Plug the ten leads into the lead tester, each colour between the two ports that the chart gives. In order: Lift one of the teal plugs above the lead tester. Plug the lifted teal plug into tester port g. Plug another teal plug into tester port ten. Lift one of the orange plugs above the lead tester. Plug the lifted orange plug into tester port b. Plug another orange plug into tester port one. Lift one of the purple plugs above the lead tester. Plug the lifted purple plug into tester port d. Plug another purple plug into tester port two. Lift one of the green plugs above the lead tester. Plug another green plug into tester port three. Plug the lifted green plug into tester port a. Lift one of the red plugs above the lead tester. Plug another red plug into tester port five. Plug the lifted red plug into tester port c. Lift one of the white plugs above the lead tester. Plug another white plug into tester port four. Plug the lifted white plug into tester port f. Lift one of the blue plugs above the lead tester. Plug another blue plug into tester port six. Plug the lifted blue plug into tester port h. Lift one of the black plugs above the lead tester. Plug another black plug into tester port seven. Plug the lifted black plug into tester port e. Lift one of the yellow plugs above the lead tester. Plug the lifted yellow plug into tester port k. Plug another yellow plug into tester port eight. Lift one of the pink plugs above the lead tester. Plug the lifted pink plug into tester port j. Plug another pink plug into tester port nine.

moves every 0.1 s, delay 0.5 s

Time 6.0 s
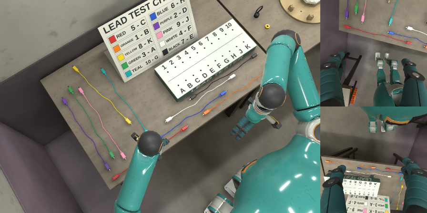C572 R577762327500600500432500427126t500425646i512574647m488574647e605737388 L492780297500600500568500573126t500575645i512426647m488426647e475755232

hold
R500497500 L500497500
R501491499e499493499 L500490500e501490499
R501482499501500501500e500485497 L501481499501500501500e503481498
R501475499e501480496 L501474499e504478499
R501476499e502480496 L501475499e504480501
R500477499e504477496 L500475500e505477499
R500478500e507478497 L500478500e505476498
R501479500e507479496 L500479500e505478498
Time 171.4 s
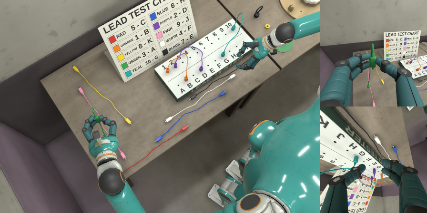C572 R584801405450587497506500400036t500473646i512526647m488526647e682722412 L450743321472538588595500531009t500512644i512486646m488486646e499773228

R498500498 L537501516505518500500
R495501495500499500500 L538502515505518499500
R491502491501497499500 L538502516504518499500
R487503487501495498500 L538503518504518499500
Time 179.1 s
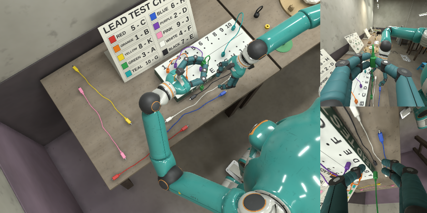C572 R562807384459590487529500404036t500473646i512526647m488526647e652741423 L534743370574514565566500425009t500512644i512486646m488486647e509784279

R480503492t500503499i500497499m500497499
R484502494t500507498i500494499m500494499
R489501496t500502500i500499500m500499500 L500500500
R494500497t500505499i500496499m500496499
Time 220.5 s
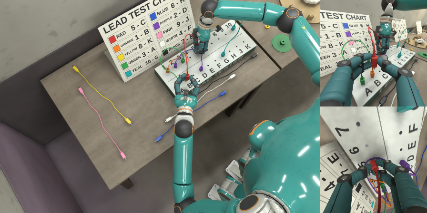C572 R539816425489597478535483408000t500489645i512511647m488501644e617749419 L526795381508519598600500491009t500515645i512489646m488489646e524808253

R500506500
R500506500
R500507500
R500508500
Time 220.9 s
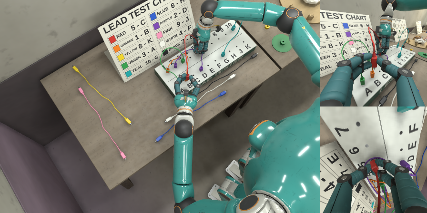C572 R539816425489597478535483408000t500489645i512511647m488501644e617749419 L526795381508519598600500491009t500515645i512489646m488489646e524808253

R500509500
R500509500
hold
hold
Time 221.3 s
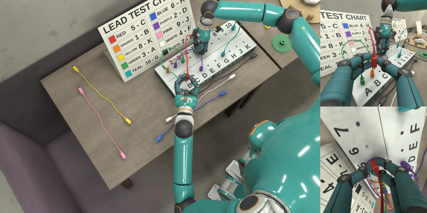C572 R539817425489597478535483408000t500490644i512512648m488500644e617749419 L526795380508519598600500491009t500515645i512489646m488489646e524808253

R500507500
hold
R500504500
R500501500
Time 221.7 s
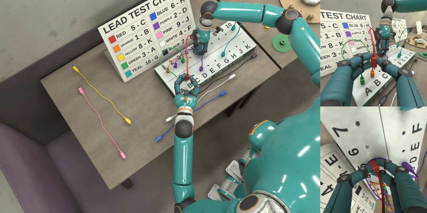C572 R539818425489597478535483408000t500491644i512513648m488500643e617750418 L526796380508519598600500491009t500515645i512489646m488489646e524808253

R500499500
R500497500
hold
hold
R500499500
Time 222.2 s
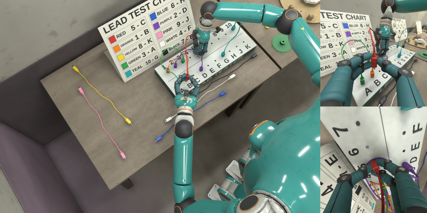C572 R539818425489597478535483408000t500491644i512513648m488500643e617750418 L526796380508519598600500491009t500515645i512489646m488489646e524808253

R500500500
Rt500507497i500489495m500502500
Rt500495500i500500497m500513502
Rt500488501i500508498m500515502
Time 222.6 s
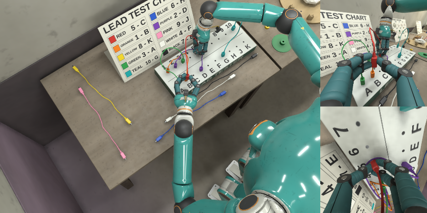C572 R539818425489597478535483408000t500490644i512513648m488500644e617750418 L526795381508519598600500491009t500515645i512489646m488489646e524808253

Rt500487502i500509499m500517503
R500501500t500490502i500510500m500514502
Rt500496501i500504500m500509501
Rt500499500i500501500m500504500
R501500500
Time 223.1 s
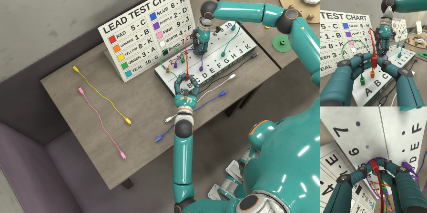C572 R539818425489597478535483408002t500489644i512514648m488503644e617750418 L526795381508519598600500491009t500515645i512489646m488489646e524808253

R501496500
R502491500
R503481500
R506474501m500501500
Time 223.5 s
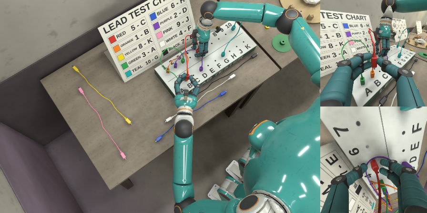C572 R539818425489597478535483408027t500477646i512522646m488521647e617750418 L526795381508519598600500491009t500515645i512489646m488489646e524808253

R510469499500501501500e517481506
R516470494501503503500t500499500i500501500m500501500e528480508
R523475487501506506500m500501500e543483509
R529480482502508509500t500498500i500502500m500502500
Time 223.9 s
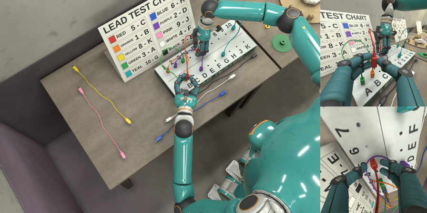C572 R540815425489597478535483408028t500477646i512522646m488522647e618749419 L526796381508519598600500491009t500515645i512489646m488489646e524808253

R533486479502508510500
R533488477502508510500t500498500i500502500
R533496475502508509500m500501500
R531503473502508509500m500501500
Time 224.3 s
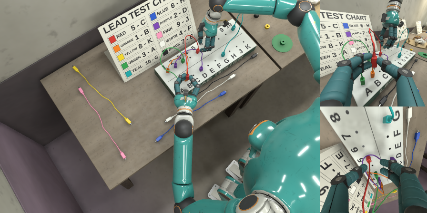C572 R545802424484597480533485407029t500477646i512522646m488522647e625742422 L526795381508519598600500491009t500515645i512489646m488489646e524808253

R530508472502507509500t500499500i500501500m500501500
R529509473501507508500i500501500m500501500
R525508477501506507500m500501500
R520506483501504506500
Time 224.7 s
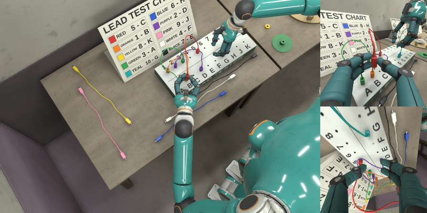C572 R559796415468594486522493403032t500475646i512524647m488524647e649736424 L526795381509519598600500491009t500515645i512489646m488489646e524808253

R514504488500503504500
R508503493
R503501497
R501500499500500500500
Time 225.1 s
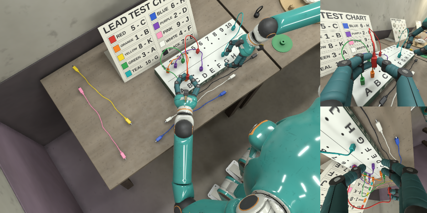C572 R572799404455589494511498401034t500474646i512525647m488525647e668730420 L526795381509519598600500491009t500515645i512489646m488489646e524808253

R500500500
hold
hold
hold
